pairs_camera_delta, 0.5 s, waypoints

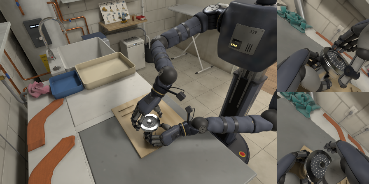R 47 131 705, 7 76 64, -86 38 -35, 96, tips 15 -14 122, 21 109 122, 4 109 124, -13 109 120, -28 107 101. L 54 177 744, -78 -7 62, 54 -57 62, 46, tips 15 -16 125, 20 -77 126, 4 -78 126, -12 -77 121, -27 -71 109. Base. Camera 684, -8 -77 -64

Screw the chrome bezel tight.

R: position x=+0 y=-1 z=+0 rotation rx=-3.9 ry=-39.4 rz=-33.7 grip=-1 thumb thumb_x=-1 thumb_y=+0 thumb_z=+0 index index_x=+0 index_y=+0 index_z=+0 middle middle_x=+0 middle_y=+0 middle_z=+0 ring ring_x=+0 ring_y=+0 ring_z=+0 little little_x=+0 little_y=+0 little_z=+0 | L: position x=+0 y=+0 z=+0 rotation rx=+0.2 ry=+0.0 rz=+0.0 grip=-15 thumb thumb_x=+0 thumb_y=-37 thumb_z=-11 index index_x=+0 index_y=+22 index_z=-5 middle middle_x=+0 middle_y=+13 middle_z=-3 ring ring_x=+1 ring_y=+6 ring_z=-1 little little_x=+0 little_y=+1 little_z=+0 | base forward=-1 left=+0 turn_left=+0.0
